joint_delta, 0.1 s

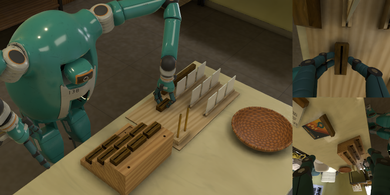R joints 71 119 -56 111 136 -70 -144, 379 -391 1094, 22 42 -88, -89 45 -1, 126, tips 0 -75 146, 12 74 147, -12 74 147. L joints 93 87 -117 122 -104 47 56, 338 355 785, 0 0 -100, 100 -1 0, 30, tips 0 24 146, 12 -24 146, -12 -23 147. Torso joints 467. Base. Camera 1138 -867 2025, -46 62 -64, 77 63 5

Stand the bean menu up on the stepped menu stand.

Rt500500500i500500500m500500500 L499499500499498499501483t500488496i500509498m500509497
